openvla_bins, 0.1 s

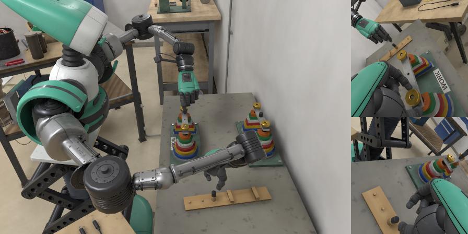R 113 191 828, 5 83 56, -58 -43 69, 15, tips 15 26 124, 15 68 125, 6 43 74, -10 40 66, -21 39 59. L 33 -37 1075, 4 83 56, -9 -56 82, 22, tips 18 -21 124, 15 -71 126, 7 -45 64, -10 -42 57, -22 -41 52. Base. Camera 1531, -5 -83 -56

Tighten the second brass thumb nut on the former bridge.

128 128 128 128 128 128 41 128 128 128 128 128 128 128 128 128 128 128 128 128 128 128 128 128 128 127 100 109 69 128 128 128 128 128 128 127 127 129 128 128 131 129 129 130 128 128 128
